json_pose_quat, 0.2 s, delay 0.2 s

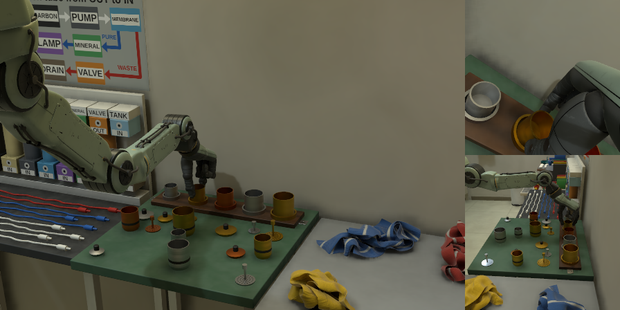R 799 226 58, 0 0 -100, 98 22 0, 25, tips 19 25 149, 20 83 150, 9 54 76, -13 52 67. Base. Camera -595 -1107 895, 71 61 -36, 64 -77 -4
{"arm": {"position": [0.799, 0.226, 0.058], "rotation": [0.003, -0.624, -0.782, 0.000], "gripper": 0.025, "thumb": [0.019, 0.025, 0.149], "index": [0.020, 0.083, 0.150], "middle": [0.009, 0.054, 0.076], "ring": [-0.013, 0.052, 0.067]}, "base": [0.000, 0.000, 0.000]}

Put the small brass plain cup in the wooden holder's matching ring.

{"arm": {"position": [0.799, 0.227, 0.055], "rotation": [0.002, -0.624, -0.782, -0.001], "gripper": 0.010, "thumb": [0.020, 0.035, 0.147], "index": [0.021, 0.073, 0.148]}}
